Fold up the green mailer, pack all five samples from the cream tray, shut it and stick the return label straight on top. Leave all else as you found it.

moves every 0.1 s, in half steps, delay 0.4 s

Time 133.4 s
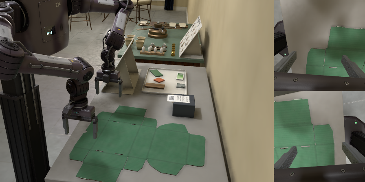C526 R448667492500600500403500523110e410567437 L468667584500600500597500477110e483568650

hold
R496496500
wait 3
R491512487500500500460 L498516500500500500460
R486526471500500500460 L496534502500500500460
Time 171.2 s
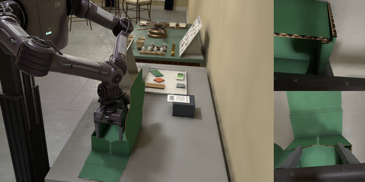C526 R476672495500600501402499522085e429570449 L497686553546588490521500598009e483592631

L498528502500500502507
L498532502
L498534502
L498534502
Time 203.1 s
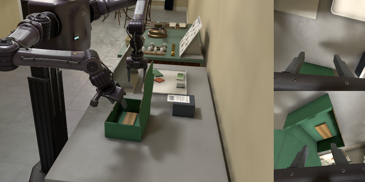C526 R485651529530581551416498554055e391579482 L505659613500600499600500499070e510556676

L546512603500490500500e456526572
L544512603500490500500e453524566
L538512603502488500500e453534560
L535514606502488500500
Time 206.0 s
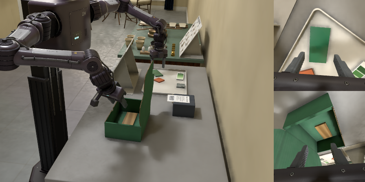C526 R485651530530581551416498554055e391579482 L540679711500600500594500534070e475575726

L498538500
L496520498
L498504498
hold
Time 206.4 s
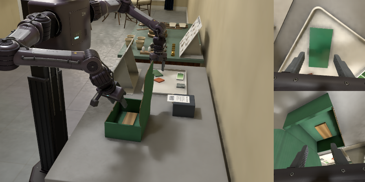C526 R485651530530581551416498554055e391579482 L539686712500600500594500534070e477576725

L498498500500500500473
hold
hold
hold
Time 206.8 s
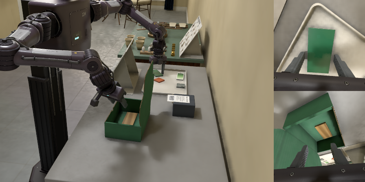C526 R485651530530581551416498554055e391580482 L539690711500600500594500534070e479577724

hold
hold
hold
hold
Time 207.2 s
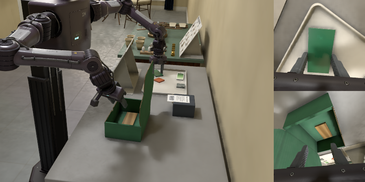C526 R485651530530581551416498554055e391580482 L539690711500600500594500534055e479577724

L498472498
L496446494
L492432475498502498500
L484434451500504500500
L476448424500508500500
L472464404500510500500
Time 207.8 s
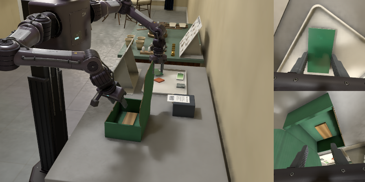C526 R485651530530581551416497554055e391580482 L539686711500600500594500534054e478577725

L469472396500510502500
L469472396500510502500
L470472398500510500500
L468472398500512500500
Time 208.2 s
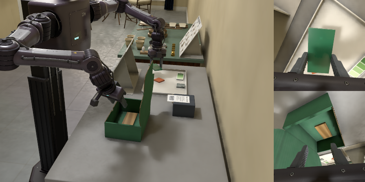C526 R485651530530581551416498554055e391580482 L535674699501600500595500530054e473576728

L466474398498512500500
L466476398498510500500e549486462
L466478398500510500500e558484451
L464480399500510500500e560484445
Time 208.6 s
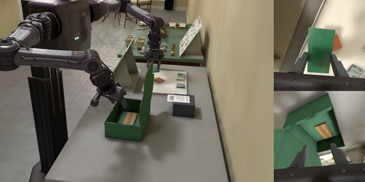C526 R485651530530581551416498554055e391580482 L529668676500600500597500523054e478575725

L460484399500510500500e559486439
L460484399498512500500e557486433
L458486401498512502500e556474421
L456486403500510502500e555474409
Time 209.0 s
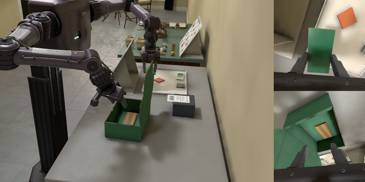C526 R485651530530581551416498554055e391579482 L522663653500600500599500514054e488572717

L454488401500510500500e550472400
L452492402500510500500e542472396
L454494403498510500500e532482395
L454494403498510500500e523490394
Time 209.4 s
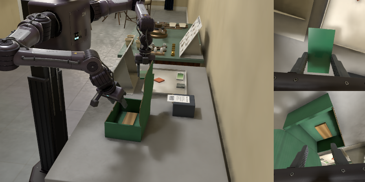C526 R485651530530581551416498554055e391579482 L513660631500600500600500506054e501568702

L458496401498512500500e515480384
L462500401500512500500e507482383
L472502398500510500500e499498388
L478508397498510500500e491512394
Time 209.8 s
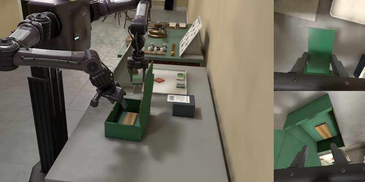C526 R485651529530581551416497554055e391579482 L503659609500600500600500499054e510563680

L488512397498510500500e484514397
L494518398498510500500
L498530404498510498500
L499544416500510498500
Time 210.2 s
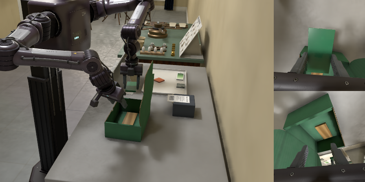C526 R485651529530581551416498554055e391579482 L496660586500600500600500490054e512560654

L500562446
L500576476498502500500
L502576496
L500568504
